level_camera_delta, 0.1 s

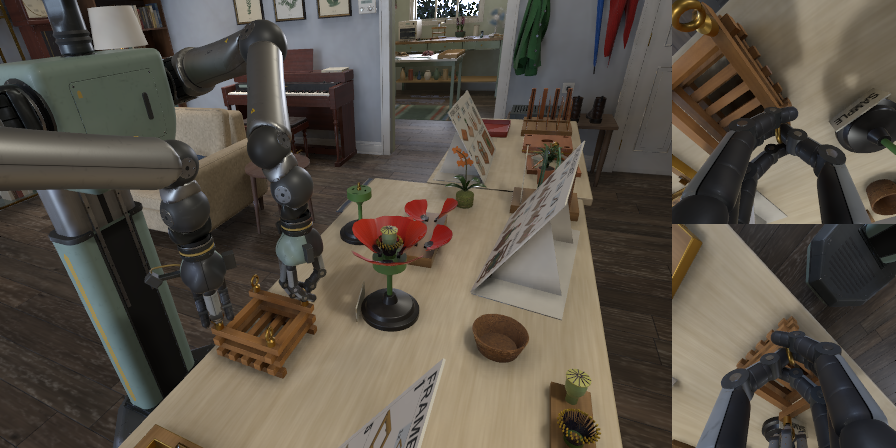R -266 498 575, 1 100 0, -40 0 92, 0, tips 0 -1 142, 23 -4 142, 0 13 146, -23 -7 142. L -100 500 642, -1 100 0, 89 1 46, 0, tips 0 1 142, 23 6 143, 0 -13 146, -23 6 143. Base. Camera 607, -3 48 88, 100 7 0

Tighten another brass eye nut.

R499500501501556500500t500509495i500500500m500490496r500499500 L500501498500558500500t500490494i500500500m500510496r500500500 B500500500
